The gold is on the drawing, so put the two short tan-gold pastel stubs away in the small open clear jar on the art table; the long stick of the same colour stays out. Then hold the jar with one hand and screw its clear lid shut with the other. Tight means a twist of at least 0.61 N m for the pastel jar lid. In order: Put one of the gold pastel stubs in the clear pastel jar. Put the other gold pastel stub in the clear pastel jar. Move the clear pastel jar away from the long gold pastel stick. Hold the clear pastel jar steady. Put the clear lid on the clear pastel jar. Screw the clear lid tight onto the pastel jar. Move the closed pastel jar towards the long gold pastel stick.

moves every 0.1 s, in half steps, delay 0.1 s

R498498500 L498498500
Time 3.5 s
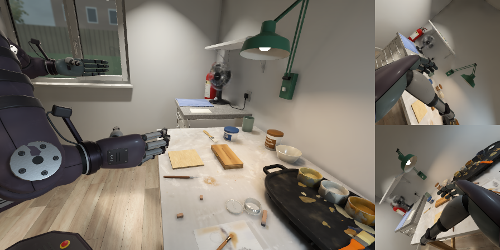C522 R470551357503513599600502497114t515476637i521609641m504609641r487610636l472611618e402470324 L404511434596497472472500404114t515524637i521391641m504391641r487390636l472389618e271464418

Rm500498500
Ri498500500m500476498r500488501l500497502
Ri496500500m501443479r501451491l498472508
Ri495500500m502434452r502429464l501433494
Ri496500500m502456447r504441438l505425459
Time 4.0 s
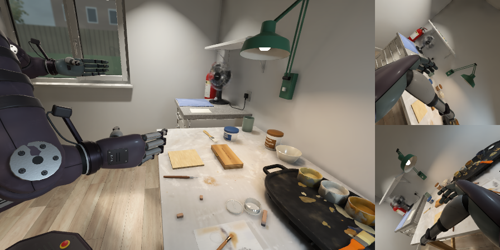C522 R470551357503513599600502497097t515476637i518609641m505565628r488575632l471592625e402470324 L404511433596497472472500404114t515524637i521391641m504391641r487390636l472389618e271464418

Rm502483464r502472452l506455439
hold
Rm500499495r501499492l502501484
Rr500501494l501502495
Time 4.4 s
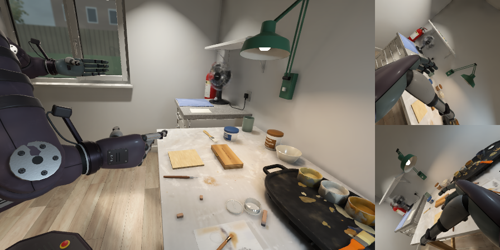C522 R470551357503513599600502497082t515475637i515609641m507535582r491531576l476531566e402470324 L404511433596497472472500404114t515524637i521391641m504391641r487390636l472389618e271464418

Rr500501495l501501497 Lm500502500
Li498500500m500520499r500512501l500503502
Li496500500m500553482r501549491l498528508
Li495500500m502565459r502571464l501567494
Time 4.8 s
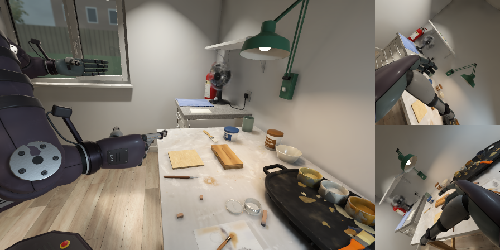C522 R470551357503513599600502497082t515475637i515609641m506535580r491532571l478531563e402470324 L404511433596497472472500404112t515524637i520391641m504404640r487398637l472392620e271464418

Li496500500m503548444r504559438l505575459
Lr502528452l507545439
Lr502505473l504511457
Lm500501495r500500490l502499483
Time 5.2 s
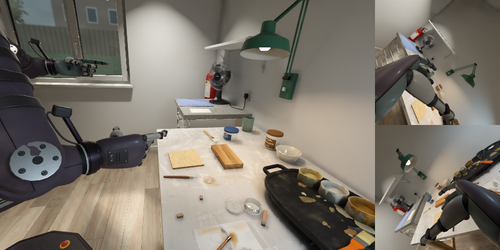C522 R470551357503513599600502497082t515475637i515609641m506535580r491532570l478531563e402470324 L404511433596497472472500404082t515525637i515391641m507465583r491469577l477471573e271464418

Rt500501500i500499500 Ll501499495
R502504502498500500500t500511502i500488500 Ll500499496
R511514502494500499500t500514502i500488500
R525532502486500501500t500515502i500488500
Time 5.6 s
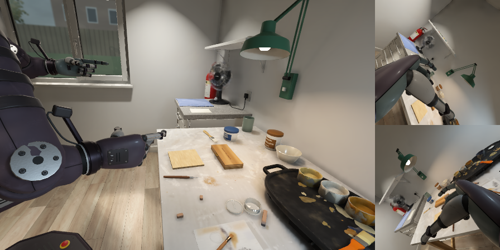C522 R470551357503513599600502497073t515480638i515602641m506535580r491532570l478531563e402470324 L404511434596497472472500404082t515525637i515391641m507465580r491468570l478469563e271464418

R543552502478500500500i500488500
R560574503467502500500i500488499
R574592505462502501500i500488494
R584604505456502502500t500504498i500488486
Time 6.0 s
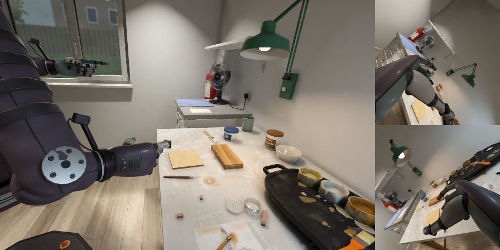C522 R477561357503525597600501497052t515494641i515586640m506535580r491532570l478531563e406473323 L404511434596497472472500404082t515525637i515391641m507465580r491468570l477469563e271464418

R589608506454502502500t500508496i500488484
R591610508451502501500t500511490i500489489
R591612508451502501500t500511485i500489496
R591612508451502501500t500511485i501489499 L496500501
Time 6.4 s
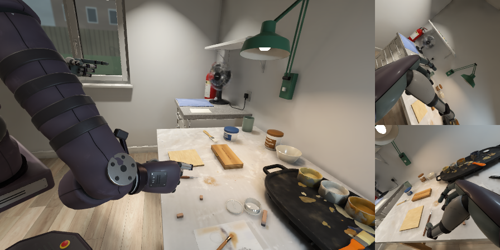C522 R491580358503548588600502496034t516504633i515570623m506535580r491532570l478531563e416479321 L404511434596497472472500404082t515525637i515391641m507465580r491468570l477469563e271464418

R591612508451504501500t499512491i500495500
R587606508453504500500t500510497i501497500
R579596508457504500500t500504500i500499500
R562578507465502500500t500503499i501493497m500500498r500501498l500501498
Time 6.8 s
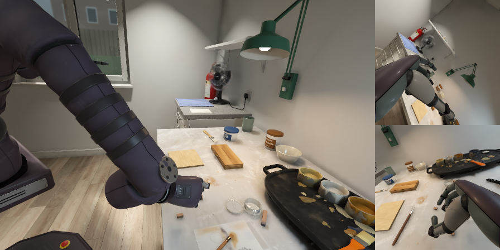C522 R506599358503568573600501495016t515518622i516562623m506535580r491532570l478531563e427487322 L404511434596497472472500404082t515525637i515391641m507465580r491468570l477469563e271464418

R545558504473502499500t500501500i500499500m501500500r500501500l500501500
R529536501482502499500t501503500m500500501l500500501
Rt500504500i500498500m500500501r500499500l500499501
Rt501510498i502491496m500500497r500500496l500500497
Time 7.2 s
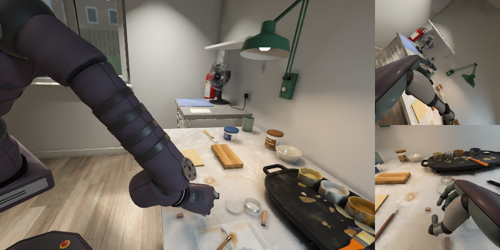C522 R513609358503578562600500494013t516520622i516561623m507535580r491533570l478532563e434494325 L404511434596497472472500404082t515525637i515391641m507465580r491468570l477469563e271464418

Rt500503499i500498499m500500499r500500499l500500499
Rt500499500i499504501m500500501r500500501l500500501
hold
Rt500498501
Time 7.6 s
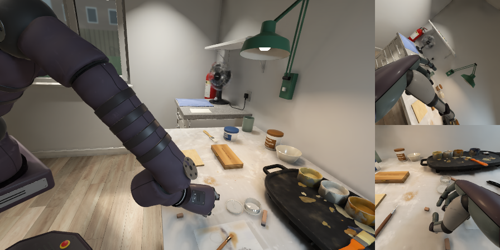C522 R514609358503579561600500494008t516524621i516559622m507534579r491532569l478532562e435494325 L404511434596497472472500404082t515525637i515391641m507465580r491468570l477469563e271464418

Ri500501501
R496496501
R496494501
hold
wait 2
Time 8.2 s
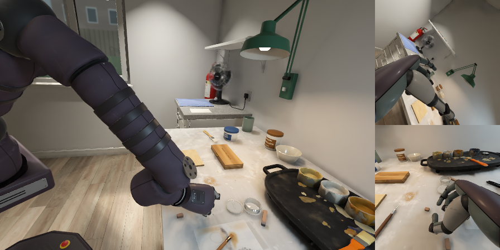C522 R514609358504579561600500494010t516523622i516561623m507535580r491532570l478532563e434494325 L404511434596497472472500404082t515525637i515391641m507465580r491468570l477469563e271464418

hold
R502502510500502500500
R506508519500506500500
R511516537500510500500
R515524548500512500500
R515530548500510498500
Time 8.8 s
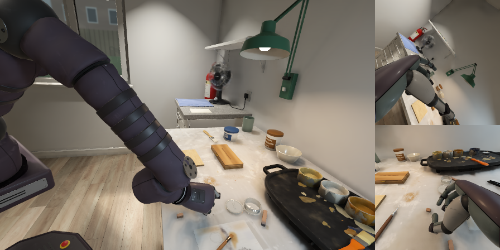C522 R515610361505579561600500491010t516523622i516561623m507535580r491532570l478532563e435494326 L404511434596497472472500404082t515525637i515391641m507465580r491468570l477469563e271464418

R514532540500508498500e522530498
R507528525
R503520514
R499512506502502500500
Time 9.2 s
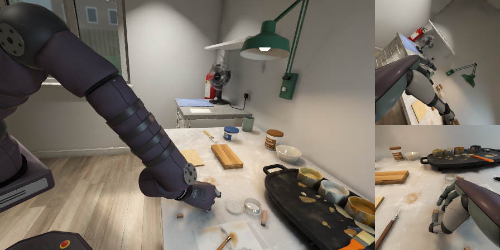C522 R517615368508579561599500487010t516523622i516561623m507535580r491532570l478532563e438498326 L404511434596497472472500404082t515525637i515391641m507465580r491468570l477469563e271464418

hold
hold
hold
hold
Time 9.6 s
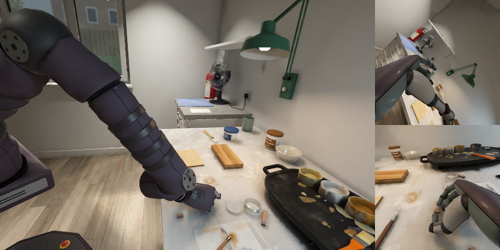C522 R518617369509578561599500486010t516523622i516561623m507535580r491532570l478532563e439500326 L404511434596497472472500404082t515525637i515391641m507465580r491468570l477469563e271464418

R498500500
R498504500
R498508500
R498512498
R498512498
